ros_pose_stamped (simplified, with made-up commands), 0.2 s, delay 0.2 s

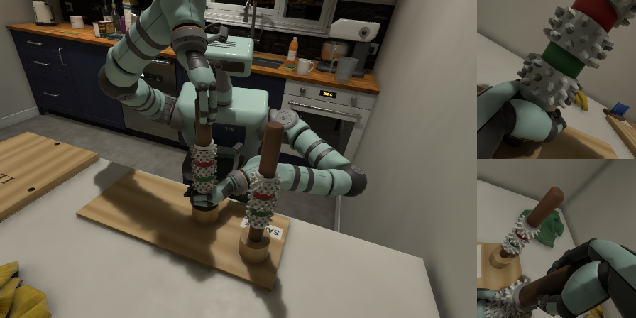R 577 17 1159, -4 1 -100, 90 43 -3, 22, tips 12 21 104, 19 56 105, 3 57 104. L 567 -28 956, 0 -99 -16, -100 0 0, 0, tips 19 -52 89, 19 -33 64, 5 -27 62. Base. Camera 1020 103 1360, -84 -2 -54, -8 99 8
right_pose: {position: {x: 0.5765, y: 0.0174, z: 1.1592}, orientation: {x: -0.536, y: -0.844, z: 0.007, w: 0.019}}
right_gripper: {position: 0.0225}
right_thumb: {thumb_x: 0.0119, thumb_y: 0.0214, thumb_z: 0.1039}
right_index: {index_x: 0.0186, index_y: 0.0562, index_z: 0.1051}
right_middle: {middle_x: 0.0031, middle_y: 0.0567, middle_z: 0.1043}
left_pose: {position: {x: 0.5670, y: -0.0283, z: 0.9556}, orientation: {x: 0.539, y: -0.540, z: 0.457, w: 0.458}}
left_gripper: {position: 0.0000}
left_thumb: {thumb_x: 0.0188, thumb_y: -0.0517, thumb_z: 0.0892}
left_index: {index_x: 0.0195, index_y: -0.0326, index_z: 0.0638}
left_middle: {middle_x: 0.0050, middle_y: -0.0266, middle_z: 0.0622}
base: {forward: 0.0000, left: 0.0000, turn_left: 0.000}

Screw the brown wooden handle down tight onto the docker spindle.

right_pose: {position: {x: 0.5772, y: 0.0176, z: 1.1592}, orientation: {x: -0.822, y: -0.569, z: 0.016, w: 0.015}}
right_gripper: {position: 0.0076}
right_thumb: {thumb_x: 0.0159, thumb_y: 0.0379, thumb_z: 0.0995}
right_index: {index_x: 0.0176, index_y: 0.0447, index_z: 0.1021}
right_middle: {middle_x: 0.0033, middle_y: 0.0521, middle_z: 0.1028}
left_pose: {position: {x: 0.5670, y: -0.0272, z: 0.9560}, orientation: {x: 0.540, y: -0.542, z: 0.454, w: 0.456}}
left_thumb: {thumb_x: 0.0225, thumb_y: -0.0702, thumb_z: 0.0719}
left_index: {index_x: 0.0184, index_y: -0.0299, index_z: 0.0616}
left_middle: {middle_x: 0.0052, middle_y: -0.0271, middle_z: 0.0598}
